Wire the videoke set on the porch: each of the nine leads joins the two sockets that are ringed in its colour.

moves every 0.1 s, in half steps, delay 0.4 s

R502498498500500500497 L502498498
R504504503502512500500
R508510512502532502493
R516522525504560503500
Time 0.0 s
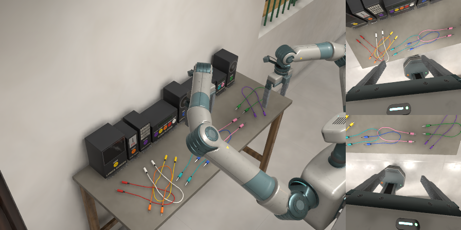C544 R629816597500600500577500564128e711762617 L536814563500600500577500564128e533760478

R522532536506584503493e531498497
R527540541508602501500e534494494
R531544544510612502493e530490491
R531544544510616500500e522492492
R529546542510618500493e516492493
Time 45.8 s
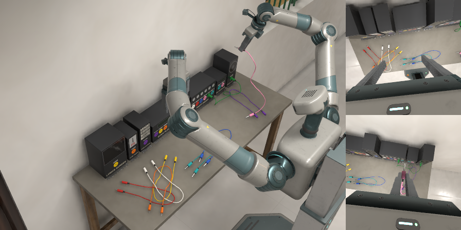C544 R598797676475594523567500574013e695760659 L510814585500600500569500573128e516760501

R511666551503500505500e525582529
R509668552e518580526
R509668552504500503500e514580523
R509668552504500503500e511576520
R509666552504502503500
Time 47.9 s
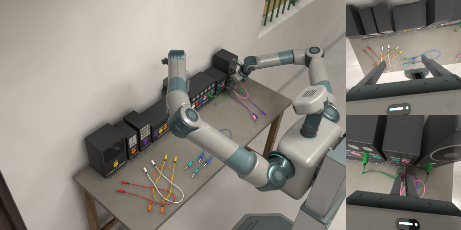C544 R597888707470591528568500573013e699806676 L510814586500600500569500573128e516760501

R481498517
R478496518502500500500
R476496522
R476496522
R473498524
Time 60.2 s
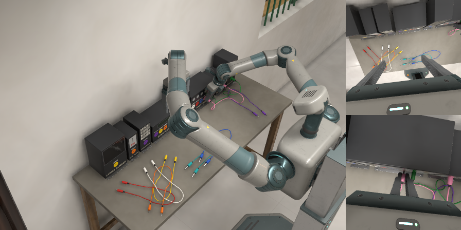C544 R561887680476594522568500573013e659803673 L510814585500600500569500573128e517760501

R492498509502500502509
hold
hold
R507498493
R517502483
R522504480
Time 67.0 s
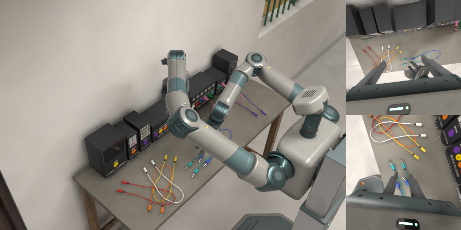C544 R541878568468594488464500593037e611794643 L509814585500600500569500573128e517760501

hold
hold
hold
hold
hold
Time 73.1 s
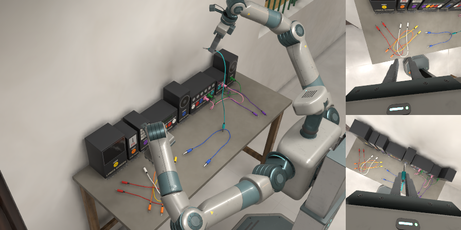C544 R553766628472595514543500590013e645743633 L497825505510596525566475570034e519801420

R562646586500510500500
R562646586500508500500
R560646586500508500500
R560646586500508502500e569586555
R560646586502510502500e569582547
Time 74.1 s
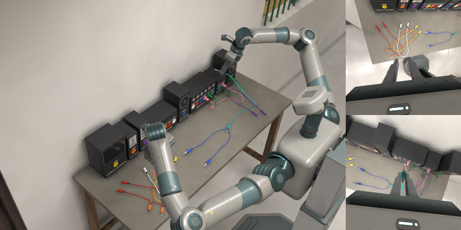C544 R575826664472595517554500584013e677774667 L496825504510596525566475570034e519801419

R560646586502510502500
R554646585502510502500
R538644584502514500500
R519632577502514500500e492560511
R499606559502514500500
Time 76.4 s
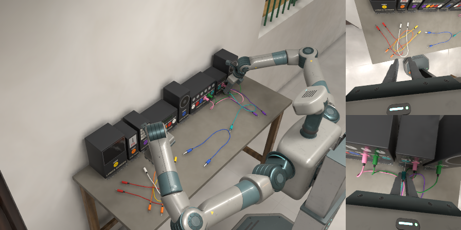C544 R591888700475594523568500573013e691807676 L497825504510596525566475570034e519801419

R480498519
R478500522
R478500520 L502498500
R478498522
R478498522
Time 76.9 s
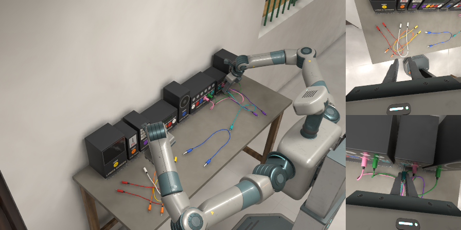C544 R588888703475594522568500573013e688807677 L497825504510596525566475570034e519801419

R473500526
R473500526
hold
hold
R492500509
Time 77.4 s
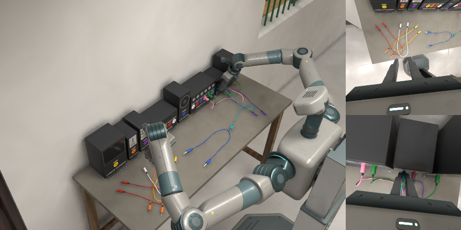C544 R584888706476595522568500573013e683808677 L497825504510596525566475570034e519801419

R502500500
R505500497
R503498496503500505500
hold
R500498498
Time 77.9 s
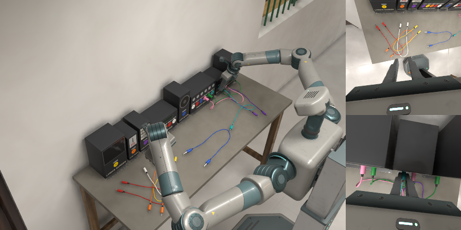C544 R584888707477595521568500573013e680808676 L497825504510596525566475570034e519801420

hold
hold
R500498498502500502512
hold
hold
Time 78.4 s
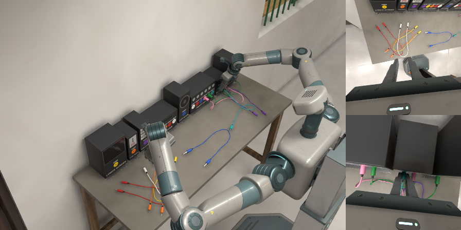C544 R584888707476595522569500573013e683808677 L497825505510596525566475571034e519801419

hold
R507486497500502500500
R512466490500506500500e507478497
R518444479500524500500
R525434464500552500500
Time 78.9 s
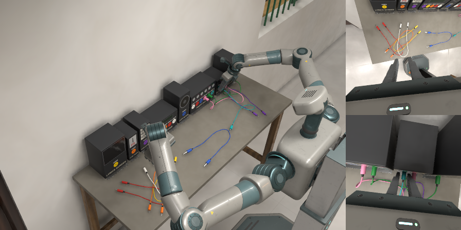C544 R584888706475594523569500573025e683808677 L497825504510596525566475570034e519801419

R525442450500578500500
R523464441500598500500
R519482438500610500500e435466490
R520494436500616500500
R520496435500618500503
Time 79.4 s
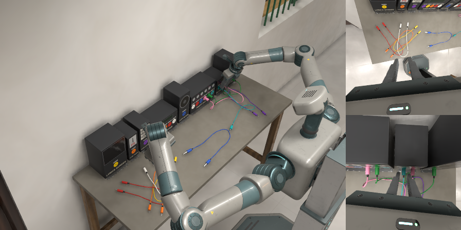C544 R587880703479594527580500560025e685804676 L497825504510596525566475570034e519801419

R518498432500618500500
R519498430500618500500
R517498428500618500500e422494484
R518498426500618498500e430496483
R516498426500618498500e440500485
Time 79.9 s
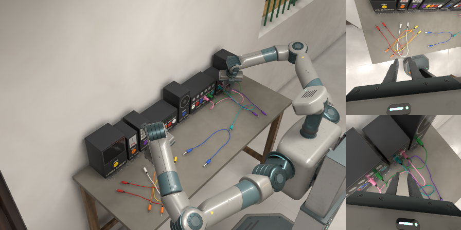C544 R591877690503594533599500488028e673797674 L497825504510596525566475570034e519801419

R514498423500618500500e453506489
R512498423500618500500e467506492
R512498423498618500503e478508496
R510500423498618500500e490506498
R508498422498618500500
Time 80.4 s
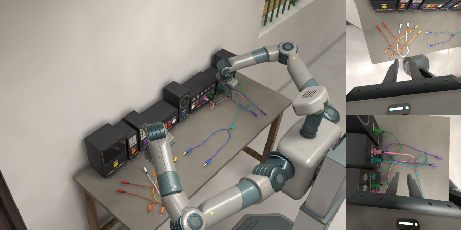C544 R593877676527594520559500419028e659796671 L497825504510596525566475570034e519801419

R506498424500618500500
R504498423500618500500
R502498423498618500500
R499498425498618500500e547496511
R499498427498618500500e555490510
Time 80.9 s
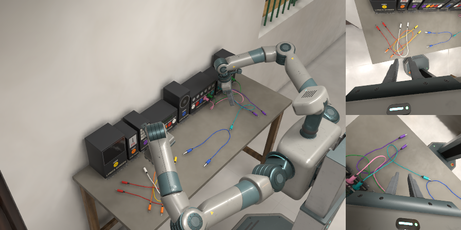C544 R595877660533594493481500402031e656797670 L497825504510596525566475570034e519801419

R497498428498618500503
R496500430498618500500
R497512438498616500500
R496532453498614500500
R496546467498600500500
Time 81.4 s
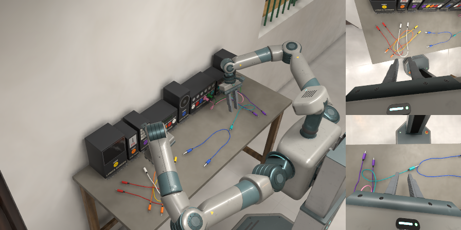C544 R595877645518594472415500447032e665796672 L497825504510596525566475570034e519801419

R495550481496580501500e532506504
R497540491498554502500e518504501
R501524496498530502500
hold
R502502500
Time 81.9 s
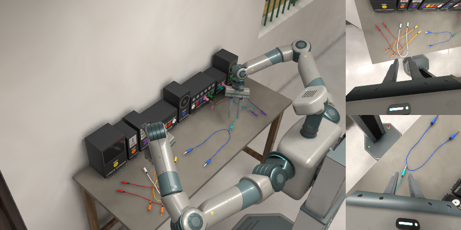C544 R593883635493594467402500521034e677795674 L497825504510596525566475570034e519801419

R502500500
hold
hold
hold
R504512509500498498490
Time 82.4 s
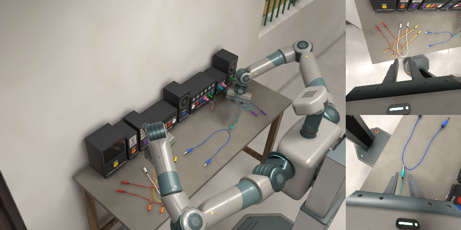C544 R593887634486594468408500538034e680795674 L497825504510596525566475570034e519801419

R508528514
R506550509
R502564498502498500500
R497556485
R494540479
R495520481
hold
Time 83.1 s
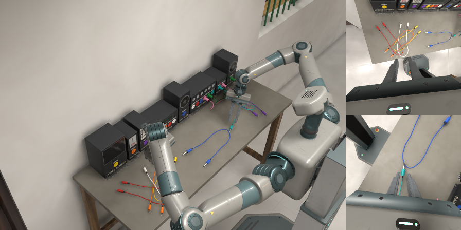C544 R593891635488594468407501537024e680797675 L497825504510596525566475570034e519801419

hold
R502500498
hold
R502500500498500500475
hold
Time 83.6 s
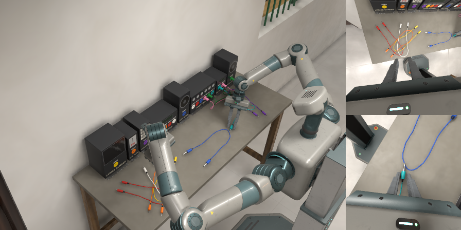C544 R592899633488594469407500537024e676801675 L497825504510596525566475570034e519801419

hold
hold
hold
hold
hold
hold
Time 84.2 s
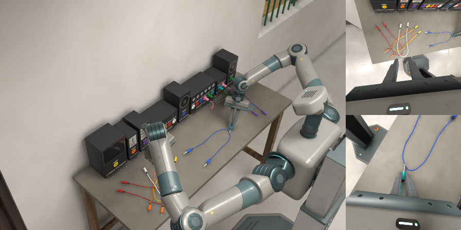C544 R592899632488594468407501537013e676801675 L497825504510596525566475570034e519801419

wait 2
R512498525
R520490546502498500500
R528462560502490500500
R528430556500478500500
R523398541500458500500
R513386527500436500500e487460492
R508410524500414500500e455470492
R503446527500396500500e426488493
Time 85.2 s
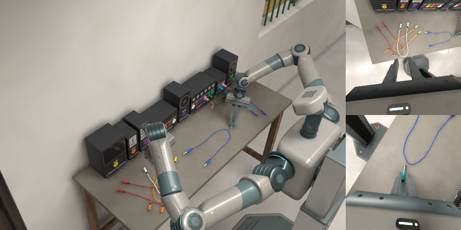C544 R595896639489594468406500534013e680802676 L497825505510596525566475570034e519801419

R502478535500386500500e414502493
R501492539500382500500
R502496543500380500500
R500498543500380500500
R500498545500380500500
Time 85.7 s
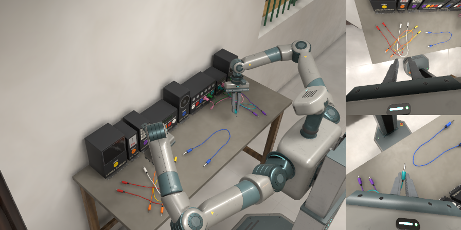C544 R597879646506594467401500483013e678796674 L497825504510596525566475570034e519801419

R498500546500380500500e438500485
R495500548500380500500
R493500548502380500500
R491498547502380500500
R489498547500380500500
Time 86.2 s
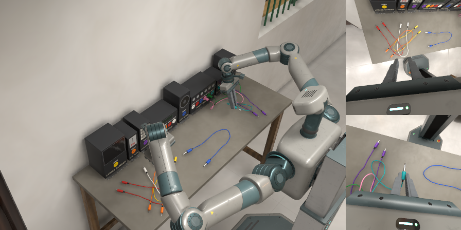C544 R597879655528594481446500416013e662798672 L497825504510596525566475570034e519801419

R487498548500380500500e498494498
R485500548500380500500e512494502
R485498548500380500500e522490504
R484498546500380500500
R482498543500380500500
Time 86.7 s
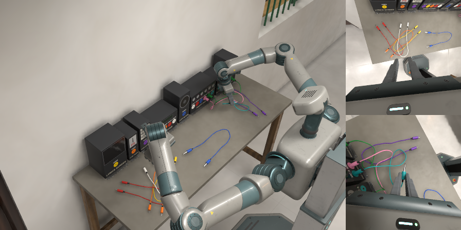C544 R595879664533594509527500404013e655797670 L497825504510596525566475570034e519801419

R480500541500380500500
R480498541500380500500
R479498539500380500500
R479498537500380500500e575512514
R479502535500382502500e573514511
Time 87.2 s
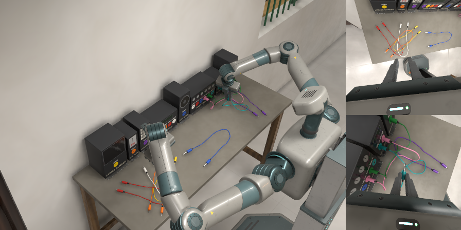C544 R591879674515594530590500455013e660796671 L497825504510596525566475570034e519801419

R473520538502388502500
R466538543502398502500
R465548538502422500500
R470548531502448500500
R480532519
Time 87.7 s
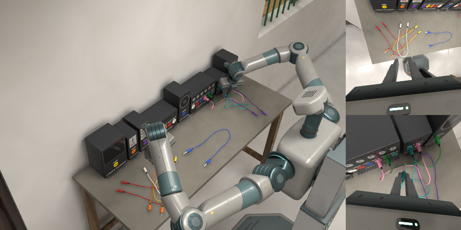C544 R586880681488594531593500536013e675798674 L497825504510596525566475570034e519801419

R490516508500488500500
hold
R502500500500498500500
hold
hold
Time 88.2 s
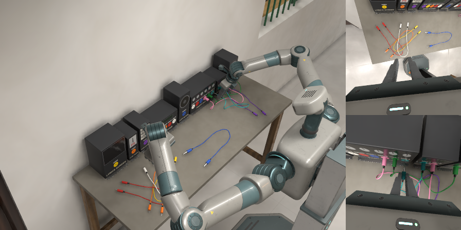C544 R580888688476594523569500572013e679805676 L497825505510596525566475570034e519801419

hold
R497498504
R492498509
R490498512
R487498514
R485498516
R482498519
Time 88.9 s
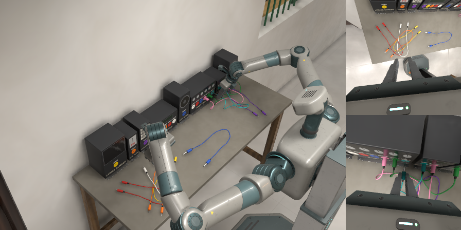C544 R579888688476594523568500573013e679805676 L497825504510596525566475570034e519801419

R480500523 L502498500
R480500523
R478498522
R477498524
R475498528
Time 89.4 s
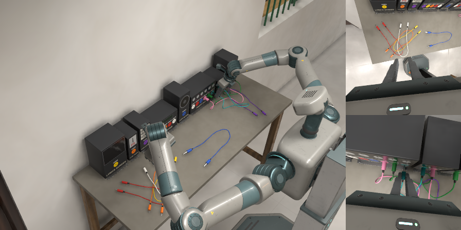C544 R576888691476594523568500573013e676806676 L497825504510596525566475570034e519801419

R472498530
hold
hold
R494498511e502496500
R504498501e518490501
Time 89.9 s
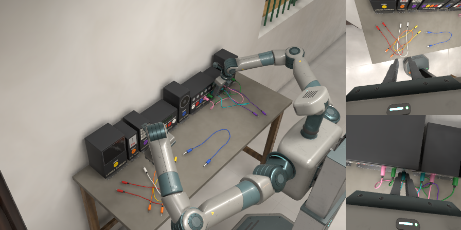C544 R573888694477595521568500573013e671806675 L497825504510596525566475570034e519801419

R506498499
hold
R504498499
hold
hold
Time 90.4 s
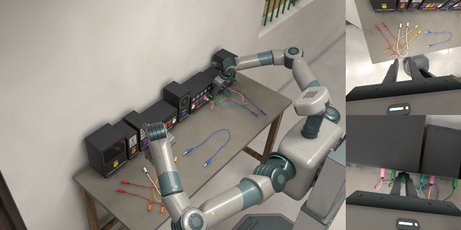C544 R572888694478595521568500573013e670806675 L497825504510596525566475570034e519801420

hold
R502498498502500502512
hold
hold
hold
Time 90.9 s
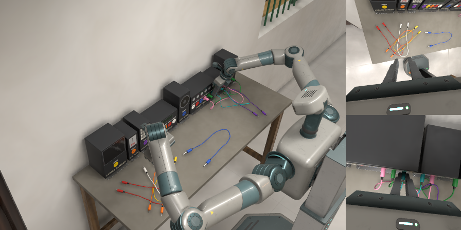C544 R572888694477595522568500573013e671805675 L496825504510596525566475571034e519801419

R505486497502498502500
R508466489500494500500
R506446467500488500500
R497434436500478500500
R482444407500472500503
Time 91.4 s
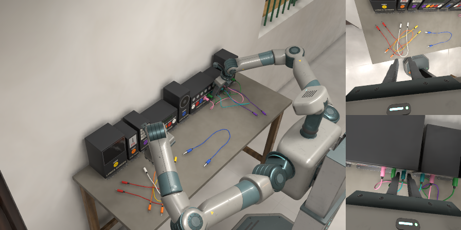C544 R573888694476594523568500573025e672805675 L497825504510596525566475570034e519801419

R465462388500468500500
R455484376500468500500
R448494371500468500500e439484487
R447498368500468500500
R447498368500468500500
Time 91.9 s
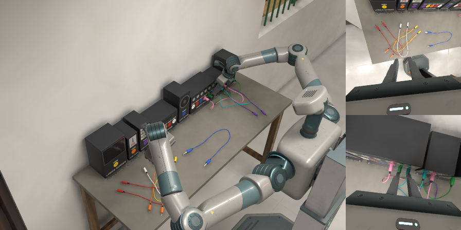C544 R572879686473594521561500580027e674801675 L497825504510596525566475570034e519801419

R447498366498468502504
R447498366498468502500
R447498368498468502500
R447498368500466500500e414494470
R447498368500468500503e411492465
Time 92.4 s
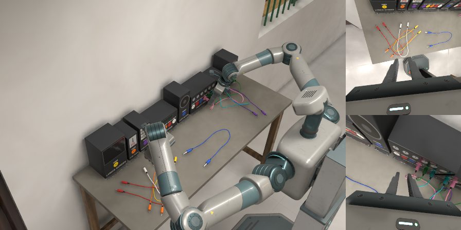C544 R562877660470594515542499591028e663798672 L496825504510596525566475570034e519801419

R447500368500468500500e409494461
R447498368500468502500e410496457
R447498368500468502500
R447498368498466502503
R449500369498466500500
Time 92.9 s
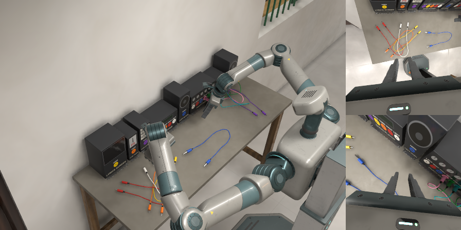C544 R551877634467594507520499598035e647797667 L497825504510596525566475570034e519801419

R450512373498460500500
R454530382500450502500
R466546406500446502500
R480554440500450502500
R492542468500462502500
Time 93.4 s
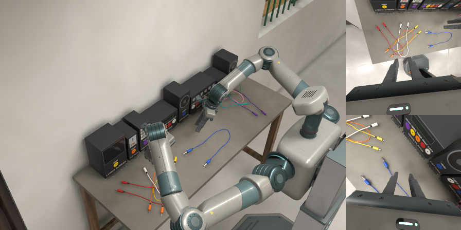C544 R539878607466594499497500600038e629796658 L497825504510596525566475570034e519801419

R500526488
hold
hold
hold
hold
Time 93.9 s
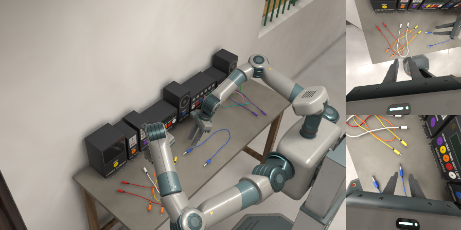C544 R533886590468594489465500594038e618804651 L496825504510596525566475570034e519801419

R498514498500498500497
R495532495500498500495
R493548493e482528489
R493552493
R495548495
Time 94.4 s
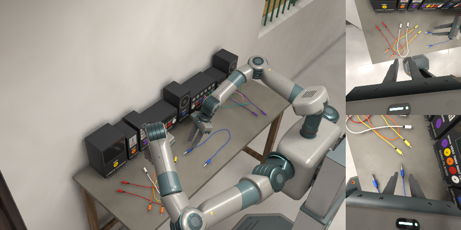C544 R532887589468594487461500592038e618806652 L497825504510596525566475570034e519801419

R498540498
R502526500
hold
hold
R502500498500500500467
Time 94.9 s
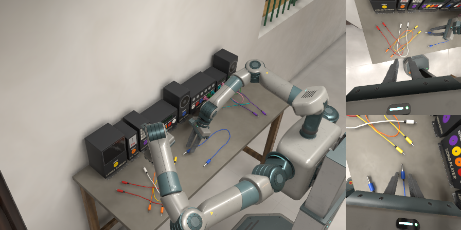C544 R531897588469594487460500592033e615810650 L496825504510596525566475570034e519801419

hold
hold
hold
hold
hold
